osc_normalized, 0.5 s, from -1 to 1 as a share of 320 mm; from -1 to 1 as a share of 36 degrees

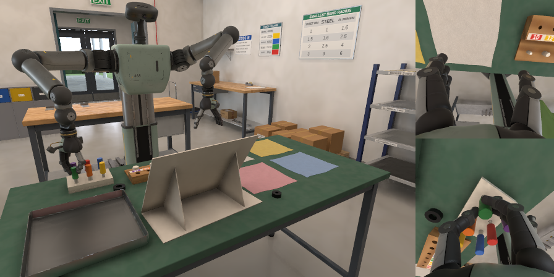R 454 -441 90, 0 0 -100, -78 -62 0, 18, tips 0 -18 144, 23 3 145, 0 18 147, -23 88 140. L 427 228 195, 0 0 -100, 0 -100 0, 126, tips 0 76 145, 23 -74 147, 0 -74 147, -23 -74 147. Base. Camera 1600 -456 537, -82 48 -30, 50 86 0

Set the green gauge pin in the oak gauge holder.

[0.001, -0.003, 0.052, 0.000, 0.000, 0.000, 0.95, 0.000, 0.004, -0.003, 0.000, -0.003, 0.001, 0.000, -0.004, 0.000, 0.000, -0.022, 0.009, 0.000, 0.000, 0.000, 0.000, 0.000, 0.000, -1.00, 0.000, 0.000, 0.000, 0.000, 0.000, 0.000, 0.000, 0.000, 0.000, 0.000, 0.000, 0.000, 0.000, 0.000, 0.000]
